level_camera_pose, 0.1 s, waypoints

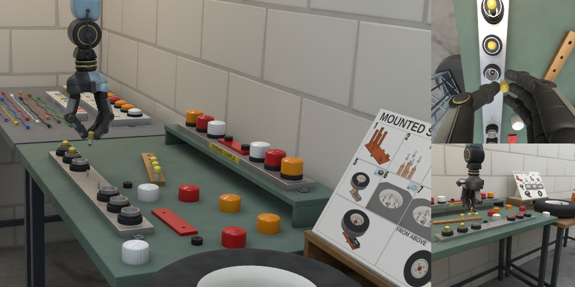R -337 466 1977, 6 100 2, 90 -6 43, 15, tips 0 -17 175, 30 12 176, 0 21 179, -30 12 176. Camera 1448, 1 24 97, 100 -5 0
R416617744506600502590494543015t500500500i500500500m500500500r500500500

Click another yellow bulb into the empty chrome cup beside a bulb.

R410618742505600502591494541001t500505498m500490497
